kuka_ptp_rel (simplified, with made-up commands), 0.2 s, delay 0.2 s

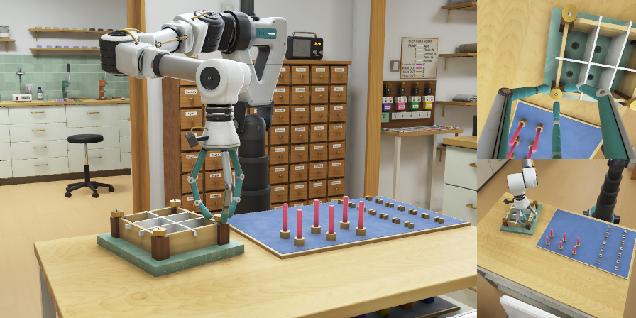R joints 61 69 -70 94 78 -82 -137, 538 -501 845, 0 0 -100, -95 32 0, 38, tips 0 -26 199, 22 12 199, -22 12 199. Torso joints 385. Base. Camera 1464 -1134 1145, -80 58 -16, 59 81 0

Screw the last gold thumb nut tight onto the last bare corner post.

PTP_REL {A1 0.92, A2 -0.13, A3 -1.05, A4 -0.48, A5 0.63, A6 0.03, A7 -0.72}
GRIP(37.5)
